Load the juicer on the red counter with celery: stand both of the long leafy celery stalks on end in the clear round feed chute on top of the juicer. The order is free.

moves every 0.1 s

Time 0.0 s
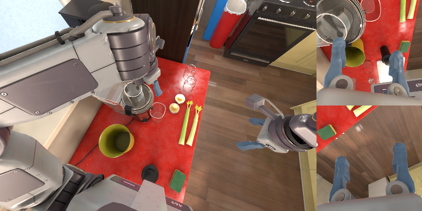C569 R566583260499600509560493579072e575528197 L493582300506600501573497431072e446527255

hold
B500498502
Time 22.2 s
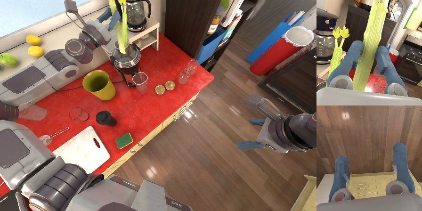C569 R568583262499600509561493579072e577528199 L461559368554480582582494444021e397562273

L465499529513496491500
L476502521510497494500
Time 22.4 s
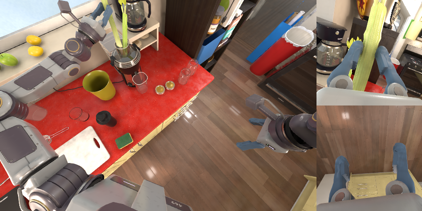C569 R568583262499600509561493579072e577528199 L454559373551470581584494445021e399566276

L488503511
hold
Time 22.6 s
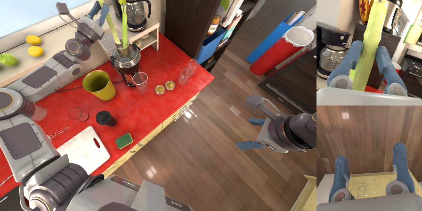C569 R568583262499600509561493579072e577528199 L451559376549465580584494446021e401568278

L499501501501500499500
hold
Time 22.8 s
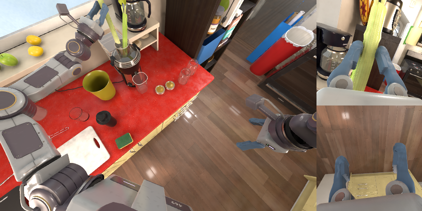C569 R568583262499600509561493579072e577528199 L451560376548465580584494446021e401568278

hold
hold
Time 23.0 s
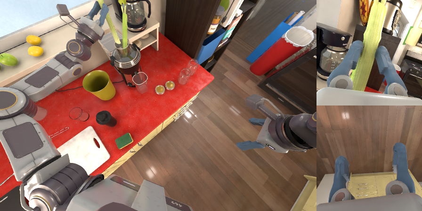C569 R568583262499600509561493579072e577528199 L451560376548464580584494446021e401568278

L503505504
L505510507
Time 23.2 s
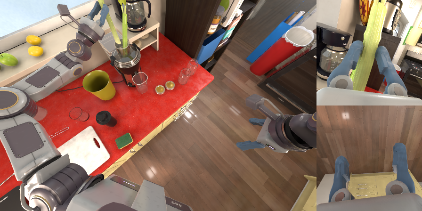C569 R568583262499600509561493579072e577528199 L451560377549464580584494446021e401569279

L505517507
L503523504499499500500
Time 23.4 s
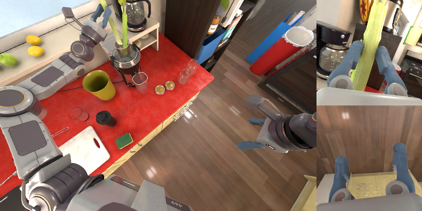C569 R568583262499600509561493579072e577528199 L452563378548464580584494446021e403570280

L501529501
L500533499
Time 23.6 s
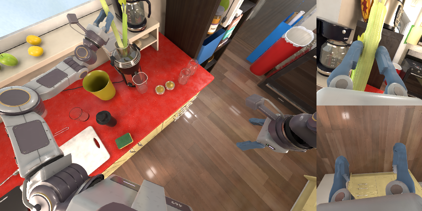C569 R568583262499600509561493579072e577528199 L452568378548465580584493447021e404572281

L499537498
L499540498
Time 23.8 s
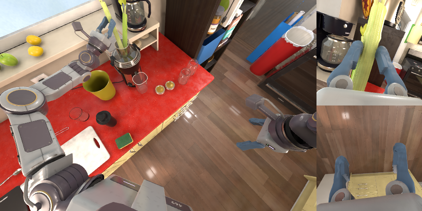C569 R568583262499600509561493579072e577528199 L452575378548465581584493447021e404574282

L499542498
L499541498
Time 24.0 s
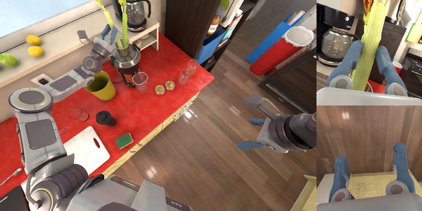C569 R568583262499600509561493579072e577528199 L452580378548465581584493447021e405578283

L499536498
L500531498
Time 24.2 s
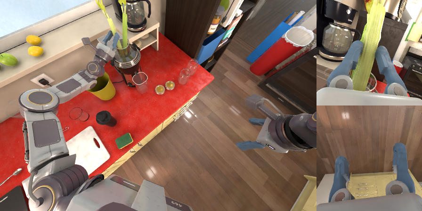C569 R568583262499600509561493579072e577528199 L452588377548465580584493447021e407581285

L499524499
L500520499
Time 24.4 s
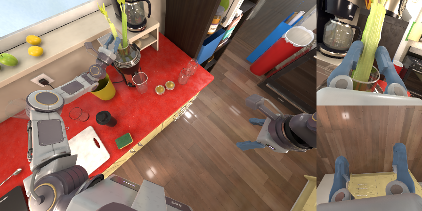C569 R568583262499600509561493579072e577528199 L451593377548465580584493447020e408584285

L500515499
L499511500
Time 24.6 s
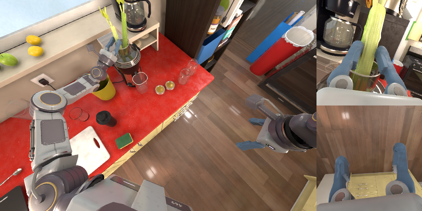C569 R568583262499600509561493579072e577528199 L451595377548465580584493447020e409586286

L499506500
L500503500
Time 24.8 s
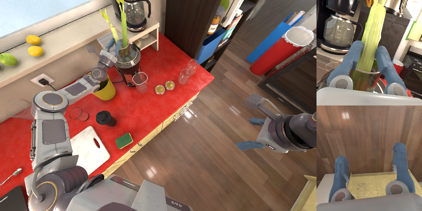C569 R568583262499600509561493579072e577528199 L451596377548465581584493447020e409587286

hold
hold
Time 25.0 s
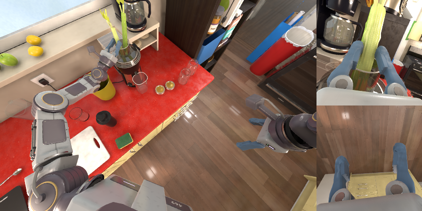C569 R568583262499600509561493579072e577528199 L451597377548465581584493447020e409587286

L500500500500501500524
hold
